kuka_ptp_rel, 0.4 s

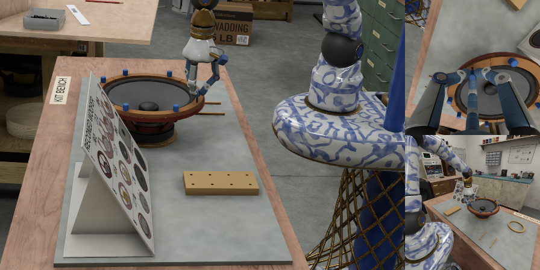R joints -44 20 -41 114 15 52 -7, 454 58 175, 0 -1 -100, 100 4 0, 8, tips 0 -12 146, 11 6 146, -10 6 146. Torso joints 579. Base. Camera 660 1609 796, -13 -89 -43, -99 11 7

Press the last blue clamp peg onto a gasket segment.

PTP_REL {A1 0.77, A2 1.19, A3 0.78, A4 0.65, A5 1.06, A6 -1.60, A7 -0.83}
GRIP(11.0)
